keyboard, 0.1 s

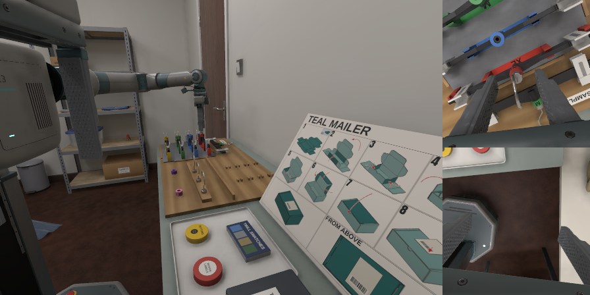R -166 75 188, 0 100 0, 6 0 -100, 128. L -111 221 1119, 0 100 0, 3 0 100, 56. Base. Camera 352, -1 29 96, 100 3 0

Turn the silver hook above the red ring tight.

L> q11
